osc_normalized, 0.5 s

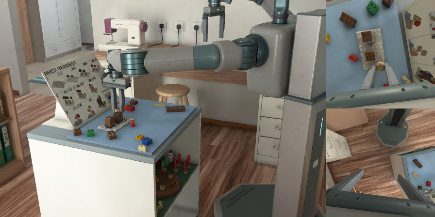R 506 -126 330, 0 0 -100, 0 100 0, 128. L 594 476 55, 0 0 -100, 96 29 0, 30. Camera -719 1439 685, 67 -65 -36, -70 -72 -2

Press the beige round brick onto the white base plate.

[0.000, -0.002, 0.000, 0.000, 0.000, 0.000, -1.00, 0.016, -0.011, -0.038, -0.003, 0.006, -0.008, 0.98]
